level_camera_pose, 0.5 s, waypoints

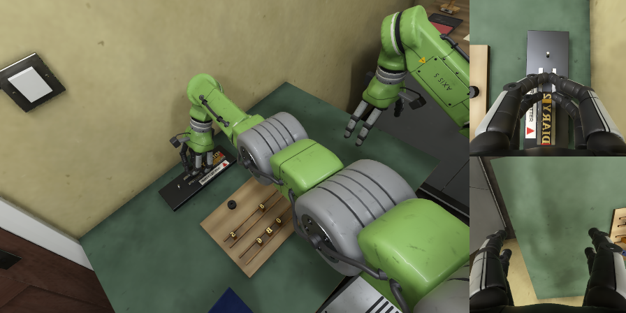R 281 573 505, 0 100 0, -82 0 -58, 126, tips 18 -74 147, 18 74 147, -18 74 147, -18 -74 147. L -228 654 465, -35 89 -29, -66 -1 76, 0, tips 18 6 145, 18 -4 145, -18 -14 146, -18 13 146. Base. Camera 703, -12 79 60, 99 16 0
R570643376500600500418500442126t500500500i500500500m500500500r500500500 L443663366465589471434499576000t500500500i500500500m500500500r500500500 B500500500

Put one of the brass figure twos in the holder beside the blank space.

L443663366465589471434500576023t500514501i500485501m500494501r500506501
